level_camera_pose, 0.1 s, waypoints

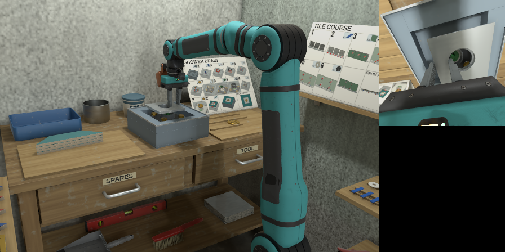R -52 388 1364, -1 100 0, -82 -1 -57, 31. Camera 517, 1 34 94, 100 -3 0
R487597591499600500418499443031

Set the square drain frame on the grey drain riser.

R490597594499600500418499443022
